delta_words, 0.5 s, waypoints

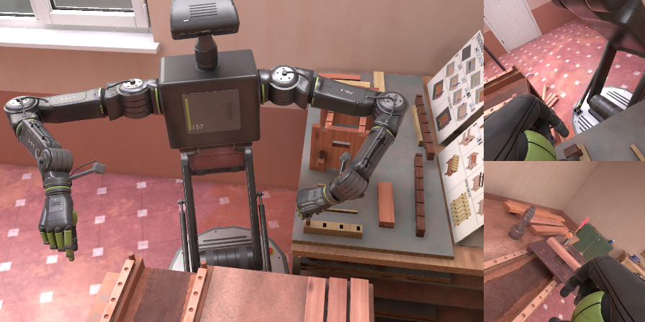R -449 931 774, 6 94 -33, 16 -34 -93, 17, tips 15 25 125, 15 69 126, 7 44 75, -10 40 66, -22 39 59. L 156 1084 1029, 6 96 27, 98 -1 -20, 15, tips 15 -26 124, 15 -67 125, 6 -43 74, -10 -40 66, -22 -39 60. Base. Camera 1972, -3 65 76, 100 4 0

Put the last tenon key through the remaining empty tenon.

R right 0 close 1t500500500i499500500m500500500r500500500l500500500 L left 5 down 33 near 3 tipaway 0 open 1t500500500i499499500m500500500r500500500l500500500 B500500500
